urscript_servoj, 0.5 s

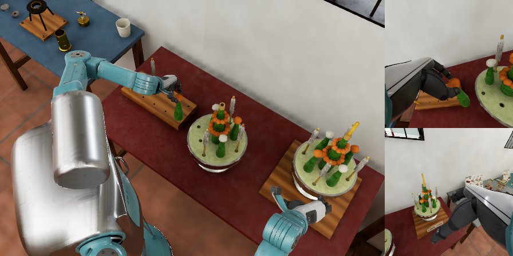R joints 78 52 -49 98 -112 74 -112, 574 -236 552, 17 55 -82, 96 -29 0, 96, tips 15 -12 123, 21 106 124, 4 106 125. L joints 9 66 -16 137 27 -92 104, 402 360 336, 26 -19 -95, -59 -80 0, 11, tips 21 -28 124, 21 -68 126, 5 -40 64. Torso joints 438. Camera 165 -466 1533, 18 48 -86, 94 -33 1
servoj([1.3563, 0.9044, -0.8497, 1.7169, -1.9575, 1.2858, -1.9466]) # right
rq_move(0) # right
set_thumb([0.015, -0.012, 0.123]) # right
set_index([0.021, 0.106, 0.124]) # right
set_middle([0.004, 0.106, 0.125]) # right
servoj([0.1552, 1.1523, -0.2826, 2.3875, 0.4652, -1.6032, 1.8218]) # left
rq_move(225) # left
set_thumb([0.021, -0.028, 0.124]) # left
set_index([0.021, -0.068, 0.126]) # left
set_middle([0.005, -0.040, 0.064]) # left
set_torso([0.438])

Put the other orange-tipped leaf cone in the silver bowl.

servoj([1.3557, 0.9053, -0.8491, 1.7177, -1.9566, 1.2849, -1.9464]) # right
servoj([0.4910, 0.8388, -0.5498, 2.2901, 0.3800, -1.7082, 1.5970]) # left
rq_move(255) # left
set_thumb([0.022, -0.040, 0.121]) # left
set_index([0.020, -0.058, 0.124]) # left
